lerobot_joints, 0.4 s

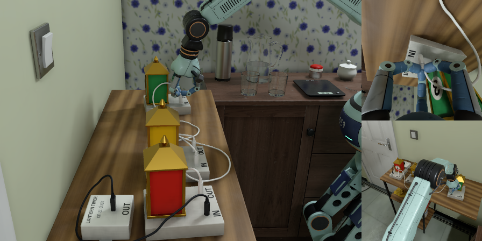R joints 2 44 77 -15 42 11, 635 -65 57, 19 -18 -97, 98 -2 20, 0, tips 0 -9 130, 11 7 130, -1 1 130. Torso joints 287. Base. Camera 656 1149 493, -2 -92 -40, -100 2 1
{"j1.pos": 2.0, "j2.pos": 43.6, "j3.pos": 77.0, "j4.pos": -14.6, "j5.pos": 41.7, "j6.pos": 10.5, "grip.pos": 0, "thumb_x.pos": 0.0, "thumb_y.pos": -9.4, "thumb_z.pos": 129.6, "index_x.pos": 10.8, "index_y.pos": 6.8, "index_z.pos": 130.1, "middle_x.pos": -1.4, "middle_y.pos": 1.4, "middle_z.pos": 130.4, "t1.pos": 286.8, "forward.pos": 0.0, "left.pos": 0.0, "turn_left.pos": 0.0}

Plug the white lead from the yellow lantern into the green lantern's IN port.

{"j1.pos": 1.7, "j2.pos": 42.4, "j3.pos": 77.5, "j4.pos": -14.7, "j5.pos": 43.0, "j6.pos": 10.8, "grip.pos": 20, "thumb_x.pos": 0.0, "thumb_y.pos": -23.3, "thumb_z.pos": 132.7, "index_x.pos": 19.8, "index_y.pos": 11.8, "index_z.pos": 132.7, "middle_x.pos": -20.1, "middle_y.pos": 11.5, "middle_z.pos": 132.6, "t1.pos": 286.6, "forward.pos": -0.1, "left.pos": 0.0, "turn_left.pos": 0.0}
